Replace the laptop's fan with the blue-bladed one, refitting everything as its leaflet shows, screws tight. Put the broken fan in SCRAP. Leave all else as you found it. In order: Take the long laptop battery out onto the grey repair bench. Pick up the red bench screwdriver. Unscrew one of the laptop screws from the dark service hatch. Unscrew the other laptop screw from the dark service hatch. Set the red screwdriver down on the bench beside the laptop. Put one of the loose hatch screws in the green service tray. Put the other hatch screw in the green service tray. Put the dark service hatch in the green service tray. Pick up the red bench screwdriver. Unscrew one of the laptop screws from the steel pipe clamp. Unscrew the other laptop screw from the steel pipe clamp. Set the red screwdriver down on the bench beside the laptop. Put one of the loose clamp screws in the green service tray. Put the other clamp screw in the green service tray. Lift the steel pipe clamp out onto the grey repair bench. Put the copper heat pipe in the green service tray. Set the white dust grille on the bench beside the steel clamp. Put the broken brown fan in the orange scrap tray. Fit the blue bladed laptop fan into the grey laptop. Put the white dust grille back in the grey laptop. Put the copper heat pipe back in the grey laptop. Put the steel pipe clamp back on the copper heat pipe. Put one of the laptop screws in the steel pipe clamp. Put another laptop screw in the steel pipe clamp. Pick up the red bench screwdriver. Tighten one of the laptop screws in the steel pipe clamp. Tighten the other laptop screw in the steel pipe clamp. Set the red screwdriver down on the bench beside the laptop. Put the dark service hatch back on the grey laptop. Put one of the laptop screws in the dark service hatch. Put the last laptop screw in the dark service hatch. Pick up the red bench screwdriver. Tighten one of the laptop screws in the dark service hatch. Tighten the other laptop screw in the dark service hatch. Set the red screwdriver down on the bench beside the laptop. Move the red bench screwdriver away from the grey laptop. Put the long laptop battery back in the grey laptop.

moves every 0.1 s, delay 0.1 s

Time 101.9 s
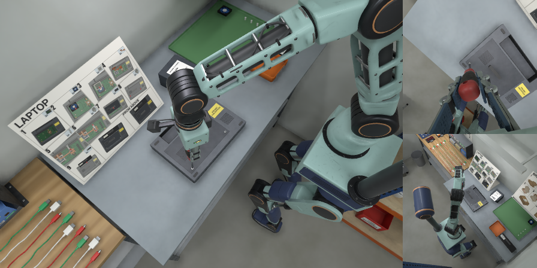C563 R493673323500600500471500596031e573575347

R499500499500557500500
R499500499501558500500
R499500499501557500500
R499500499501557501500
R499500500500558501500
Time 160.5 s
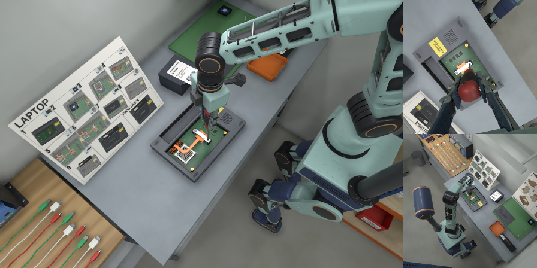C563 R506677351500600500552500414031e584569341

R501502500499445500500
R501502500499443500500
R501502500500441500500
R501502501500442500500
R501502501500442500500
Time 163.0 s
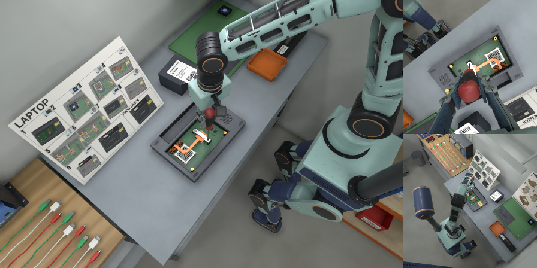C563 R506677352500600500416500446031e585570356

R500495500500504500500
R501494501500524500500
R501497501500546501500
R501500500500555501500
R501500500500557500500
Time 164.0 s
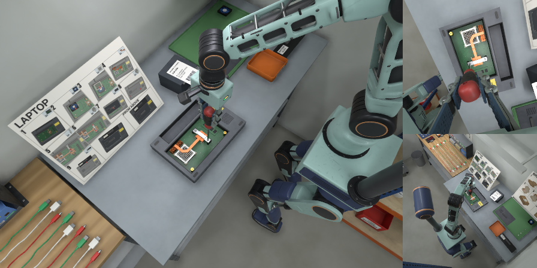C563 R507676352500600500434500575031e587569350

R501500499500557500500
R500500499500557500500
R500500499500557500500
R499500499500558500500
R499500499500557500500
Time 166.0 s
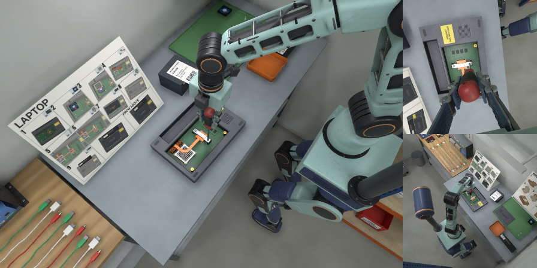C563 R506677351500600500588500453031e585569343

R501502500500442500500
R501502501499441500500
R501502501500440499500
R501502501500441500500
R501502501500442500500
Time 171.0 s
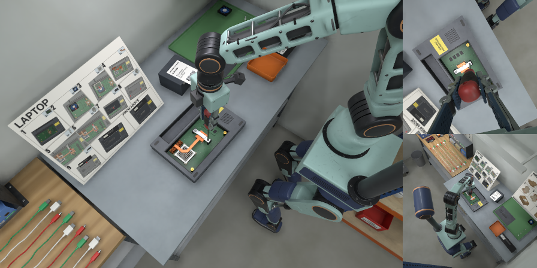C563 R506677351500600500562500421031e584569343

R501502500499441500500
R501502500499441500500
R501502500500442500500
R501502500500441500500
R501502501500440500500
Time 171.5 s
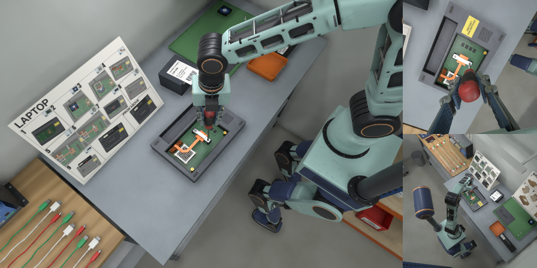C563 R506677351500600500599500515031e585569345

R501502501499441500500
R500502501500442500500
R500502501500442500500
R500502501500442500500
R500502501500441500500
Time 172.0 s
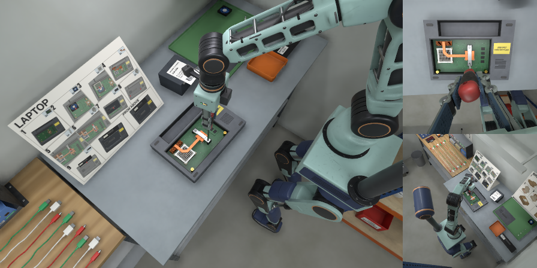C563 R507677351500600500533500594031e586569348

R499502501500441500500
R499502501500442500500
R499502501499442500500
R499502501499442500500
R499502500500441500500
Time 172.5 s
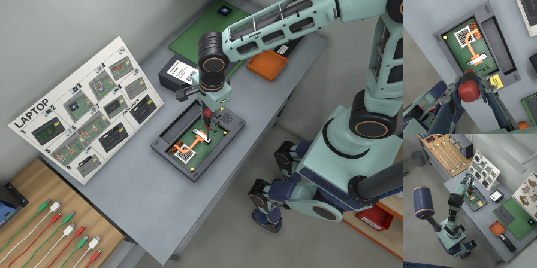C563 R507677352500600500432500574031e586569352

R499502500500441500500
R499502500499442500500
R499502500499440500500
R499502499500445500500
R499502499500465500500
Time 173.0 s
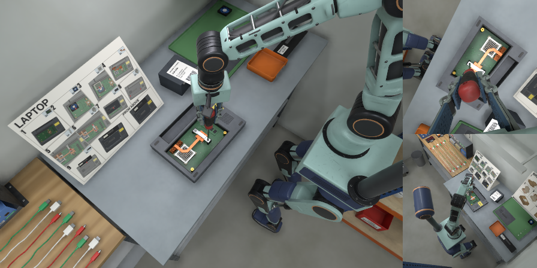C563 R506677352500600500403500474031e585570356

hold
R500502500499497500500
hold
hold
R500498500
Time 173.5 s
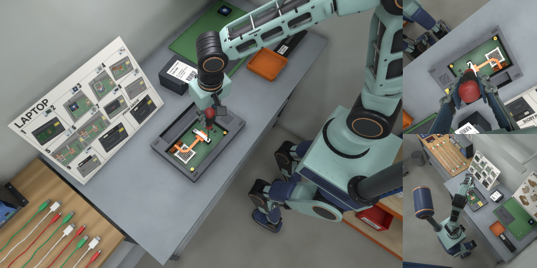C563 R506677352500600500416500446031e585570357

R500495501500504500500
R500495501500524500500
R501497500500545500500
R501499500500554500500
R501500500501557500500
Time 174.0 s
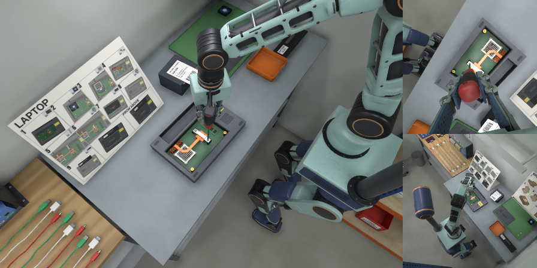C563 R506676352500600500401500488031e586570356

R501500500501558500500
R501499499500558500500
R501499499500557500500
R501500499501557500500
R501500499501558500500
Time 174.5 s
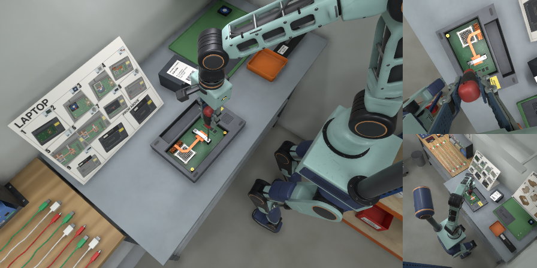C563 R507675352500600500443500582031e586569352

R501500499500558501500
R500500499500558501500
R500500499500558500500
R500500499500558500500
R500500499500558500500
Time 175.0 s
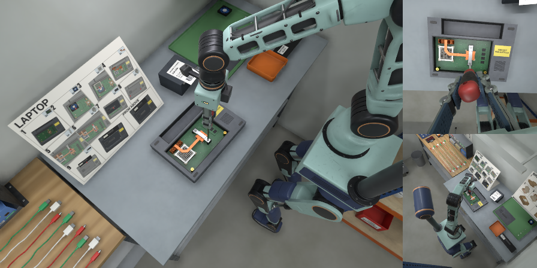C563 R507676352500600500546500589031e586568348

R499499499500558500500
R499500499501558500500
R499500500501557500500
R499500500500558500500
R498499500500558501500
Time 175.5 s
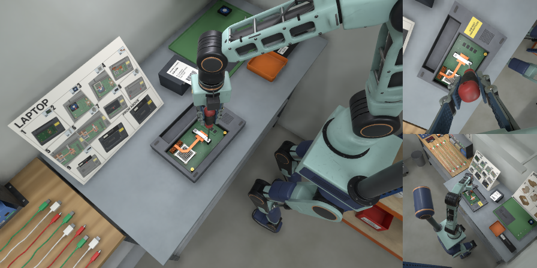C563 R506676351500600500600500502031e586568345

R498500500501558501500
R499500500501557500500
R499500501500553500500
R500503501500534500500
R500507500500509500500
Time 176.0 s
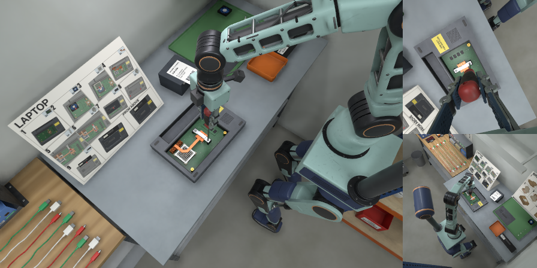C563 R505676351500600500554500416031e585569343

R500505500500478500500
R501502499500454500500
R502502500500443500500
R501502500500441500500
R501502501499442500500
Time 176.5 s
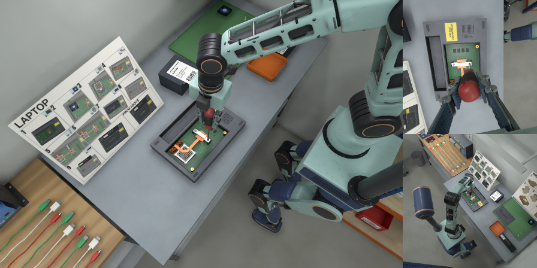C563 R506677351500600500593500462031e585569344

R501502501500441500500
R501502500500441500500
R501502500500441500500
R501502501500442500500
R501502501500441500500
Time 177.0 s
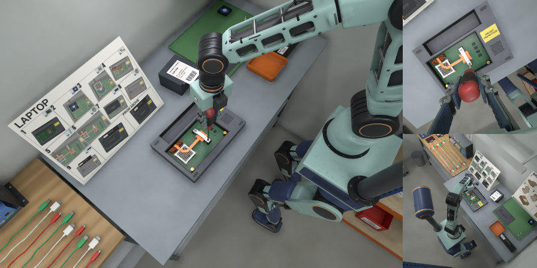C563 R507677351500600500576500565031e586569347

R500502501500442500500
R500502502500441499500
R499502502500441500500
R500502501500442500500
R499502501500441500500
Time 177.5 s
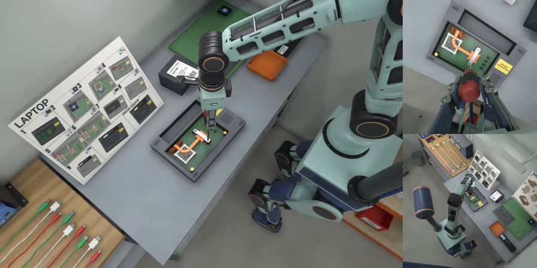C563 R507677352500600500479500598031e586569350

R499502501500442500500
R499502501500441500500
R499502500500441500500
R499502500500441500500
R499502500500441500500
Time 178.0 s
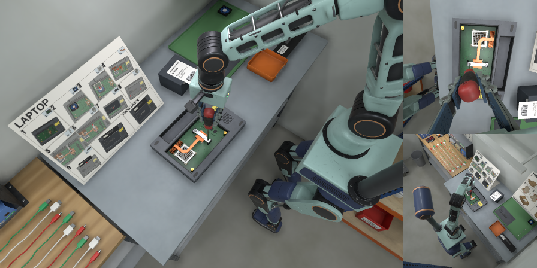C563 R506677352500600500404500528031e585569354

R499502500499441500500
R499502500499445500500
R500502500500466500500
R500502500500486500500
hold
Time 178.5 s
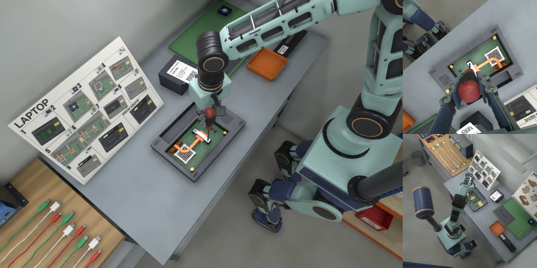C563 R506677352500600500415500447031e585570358

hold
R500498500
R500495500500504500500
R500494500500524500500
R501497500500545500500
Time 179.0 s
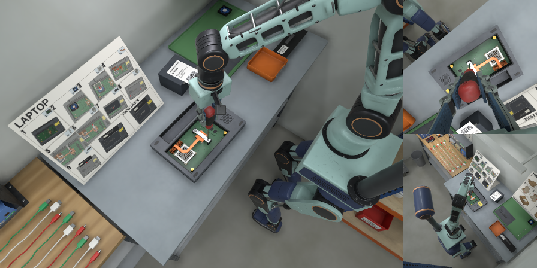C563 R506676352500600500412500452031e586570358

R501499500501555500500
R501500500501557500500
R501500500500558500500
R501500500500558500500
R501500499500557500500
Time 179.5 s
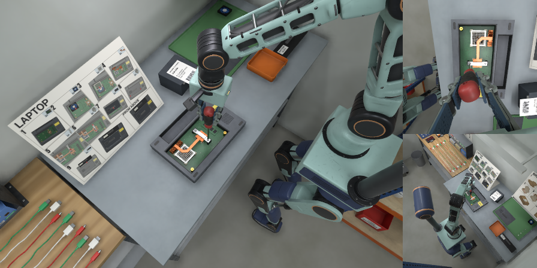C563 R506675352500600500414500551031e586569353

R501500499501557500500
R501499499501558500500
R501499499500557501500
R500500499500557501500
R500500499500557500500
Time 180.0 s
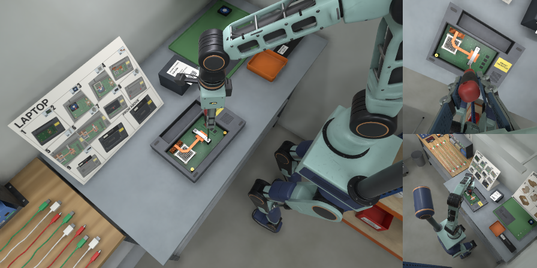C563 R507675352500600500505500600031e587568350

R499500499500557500500
R499500499500557500500
R500500499500558500500
R499500499500558500500
R499500499501558500500
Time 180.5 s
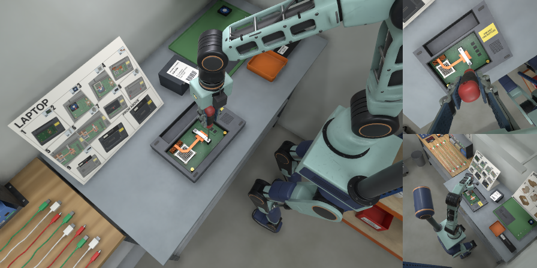C563 R507676351500600500590500543031e586568347

R499500500501558500500
R499500500500558501500
R499499500500558501500
R499499500500558500500
R499500500501553500500
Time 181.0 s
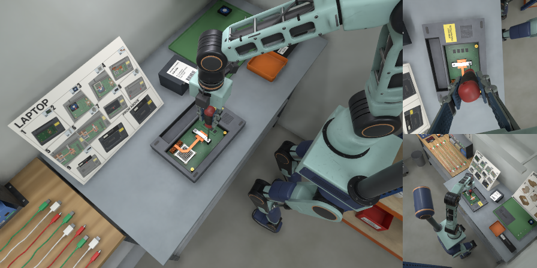C563 R506675351500600500580500440031e586568344

R499504501501533500500
R500507501500508500500
R501505500500478500500
R501502499500454500500
R501502499500444500500
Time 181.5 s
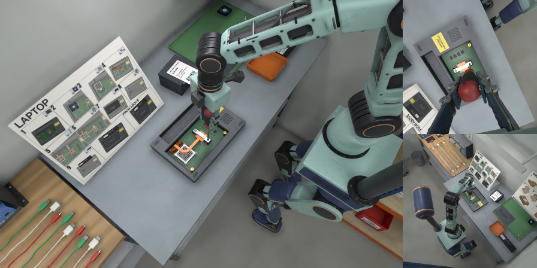C563 R506677351500600500569501428031e585569343

R501502500499442499500
R501502501499442499500
R501502500500442500500
R502502500500441500500
R501502501500441500500
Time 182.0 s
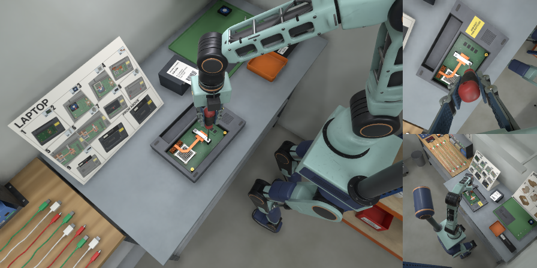C563 R506677351500600500596500527031e585569346

R501502501500443499500
R500502501500442500500
R500502501500442500500
R500502502500442500500
R500502502500442500500
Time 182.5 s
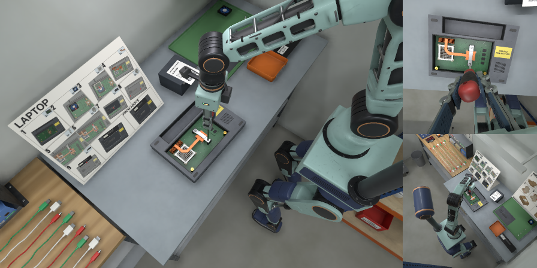C563 R507677352500600500522500597031e586569349

R500502501500441500500
R499502501500441500500
R499502501500442500500
R499502501500442500500
R499502500500441500500
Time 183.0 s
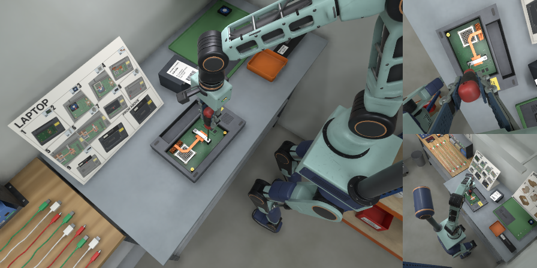C563 R506677352500600500424500565031e586569353

R499502500500442500500
R499502500500442500500
R499502500499442500500
R499502500499446500500
R499502500500466500500
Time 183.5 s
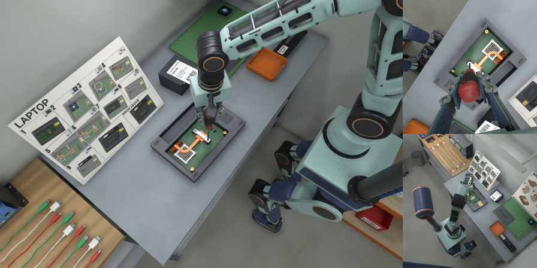C563 R506677352500600500407500464031e585570357

hold
R500502500
hold
R500501500
R500498500
R500495500500503500500
R500495500500524500500
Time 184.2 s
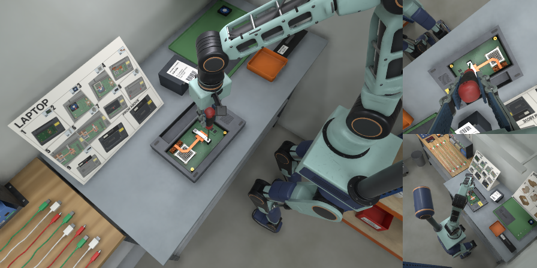C563 R506677352500600500416500446031e586570358

R501497501500546500500
R501499500500556500500
R501500500500557500500
R501500500501557500500
R501500499501556500500
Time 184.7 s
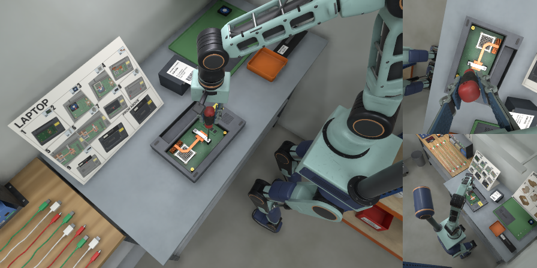C563 R506675352500600500402500522031e586569354

R501499499500558500500
R501499499500558501500
R501500499500557500500
R501500499500557500500
R500500499500558500500
